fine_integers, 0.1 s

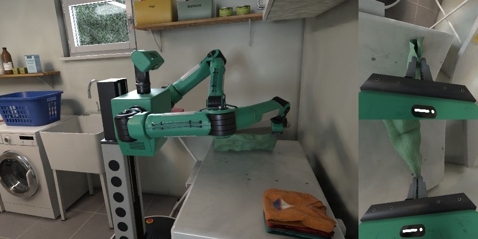R 704 96 121, 1 56 -83, 1 83 56, 2. L 416 100 121, 0 45 -89, 1 89 45, 11. Base. Camera 535 -1165 551, -24 93 -26, 97 24 -6
70388,9641,12100,236,29999,9186,193,41555,10012,12113,-123,-30526,-7317,1105,0,0,0

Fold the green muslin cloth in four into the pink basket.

70379,7490,10681,233,29905,9476,85,41611,7775,10710,-98,-30410,-8039,614,2,-3,0
